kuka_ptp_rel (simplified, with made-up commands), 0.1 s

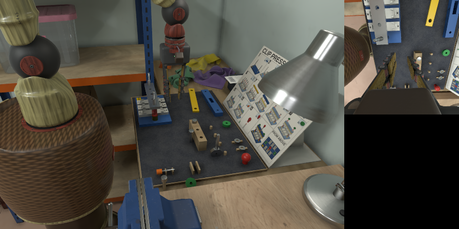R joints -7 -6 33 114 1 39 -86, 436 53 126, -1 1 -100, 100 5 -1, 32. Torso joints 249. Camera 309 -720 551, 13 83 -55, 99 -15 0

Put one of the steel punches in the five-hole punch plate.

PTP_REL {A1 2.53, A2 1.64, A3 0.37, A4 -1.30, A5 -0.04, A6 -0.73, A7 -2.49}
